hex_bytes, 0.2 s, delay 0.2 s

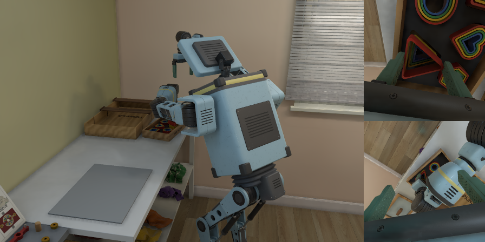R 10 430 1953, 0 100 0, -79 0 -62, 110. L -55 768 2104, 0 100 0, -93 0 37, 65. Base. Camera 841, 0 35 94, 100 -1 0

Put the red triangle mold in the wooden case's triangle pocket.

800800800800800800000801802858800800800744800800800
